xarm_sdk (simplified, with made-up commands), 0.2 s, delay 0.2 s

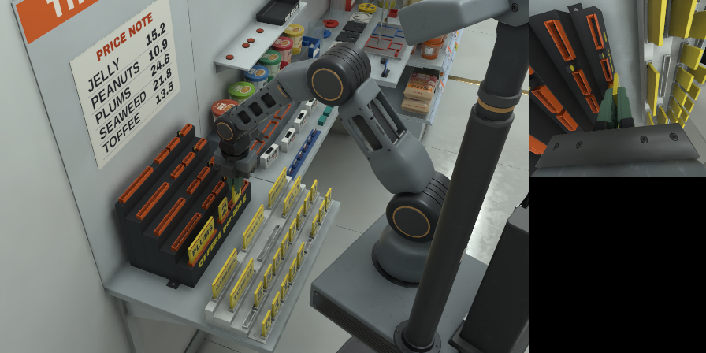R 526 68 965, 0 1 -100, -95 -32 0, 5. Base. Camera -229 786 1897, 51 -56 -66, -74 -67 0
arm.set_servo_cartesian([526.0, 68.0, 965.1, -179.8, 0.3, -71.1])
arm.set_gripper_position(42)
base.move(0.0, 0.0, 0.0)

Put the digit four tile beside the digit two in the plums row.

arm.set_servo_cartesian([550.7, 62.5, 943.5, -179.6, 0.0, -71.1])
arm.set_gripper_position(0)
